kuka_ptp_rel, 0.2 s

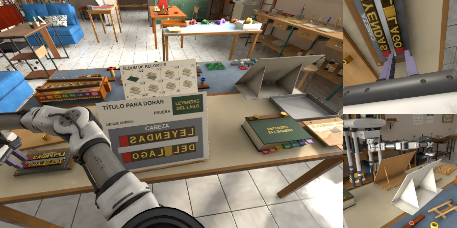R joints -27 94 -98 56 98 -86 -7, 625 548 60, 1 0 -100, -100 0 -1, 22. Torso joints 602. Base. Head -8 43. Camera 252 -12 598, 72 -10 -69, -14 -99 0

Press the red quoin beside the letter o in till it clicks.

PTP_REL {A1 0.05, A2 0.04, A3 0.05, A4 0.08, A5 -0.01, A6 -0.04, A7 0.04}
